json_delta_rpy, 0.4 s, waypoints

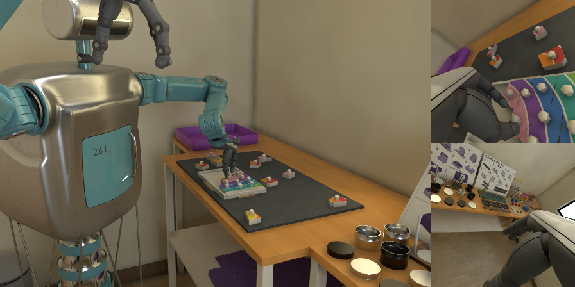R 467 -322 474, 0 0 -100, 100 0 0, 96, tips 15 -12 123, 21 106 124, 4 106 125. L 344 367 60, 0 3 -100, 0 -100 -3, 17, tips 15 -24 124, 15 -68 125, 7 -43 68. Base. Camera 810 -779 496, -40 88 -26, 91 41 0

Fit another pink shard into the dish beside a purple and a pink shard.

{"right": {"position": {"x": -0.2, "y": 0.1, "z": 0.1}}, "left": {"position": {"x": 14.3, "y": 73.2, "z": 22.8}, "rotation": {"roll": -0.7, "pitch": 0.7, "yaw": -10.1}, "grip": 0.17, "thumb": {"thumb_x": 0.0, "thumb_y": -1.0, "thumb_z": 0.0}, "index": {"index_x": -0.1, "index_y": -0.8, "index_z": 0.0}, "middle": {"middle_x": 0.0, "middle_y": 0.3, "middle_z": 4.6}}}
